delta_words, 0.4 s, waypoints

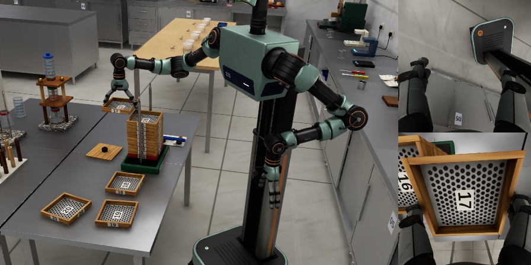R -371 788 1830, 0 100 0, -99 0 17, 126, tips 0 -82 141, 12 82 141, -12 82 141. L 322 922 1281, 0 100 0, -22 0 98, 126, tips 0 75 145, 12 -74 147, -12 -74 147. Base. Camera 1085, 2 45 89, 100 -4 0

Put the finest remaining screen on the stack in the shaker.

R right 62 near 46 tipaway 0t500527509i500476509m500475509 L right 0 tipaway 0 B500500500
